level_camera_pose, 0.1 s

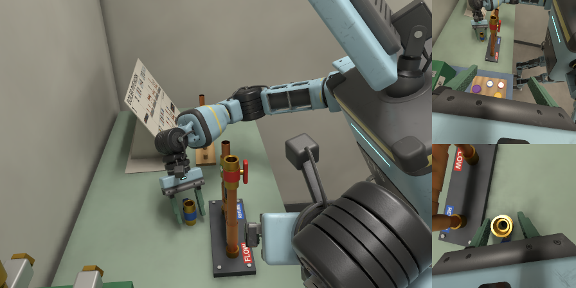R -91 668 731, 22 87 -45, -90 1 -43, 57. L 94 330 328, 0 67 75, 100 0 0, 110. Base. Camera 698, -2 52 86, 100 3 0
R477667433522587455410501457057 L523583332500567575600500500110 B500500500

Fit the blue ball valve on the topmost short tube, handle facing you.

R477667433522587455410501457021
